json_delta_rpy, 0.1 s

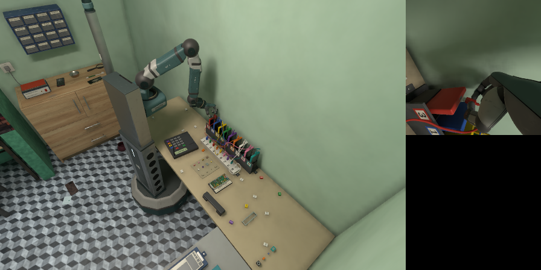R 408 -289 184, 3 -53 -85, 99 -11 10, 1, tips 19 35 107, 18 58 108, 7 45 63. Base. Camera -541 -1028 1249, 51 46 -73, 68 -73 1

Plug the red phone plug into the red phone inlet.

{"arm": {"position": {"x": 0.5, "y": 0.7, "z": -2.0}, "rotation": {"roll": 0.2, "pitch": 1.4, "yaw": 0.5}, "grip": 0.00}}
